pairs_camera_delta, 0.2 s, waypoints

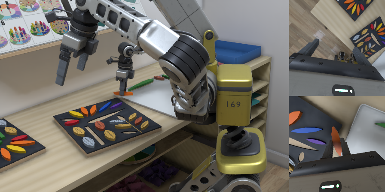R -103 -22 1629, -10 90 42, 26 -39 88, 24. L -198 -64 920, -33 82 47, 28 -39 88, 110. Base. Camera 668, -7 -92 -38

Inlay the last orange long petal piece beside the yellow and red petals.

R: position x=-42 y=+15 z=-30 rotation rx=+0.4 ry=+2.7 rz=+1.2 grip=-9 | L: position x=+1 y=+0 z=+0 rotation rx=+0.1 ry=+0.1 rz=-0.2 | base forward=+1 left=+0 turn_left=+0.0
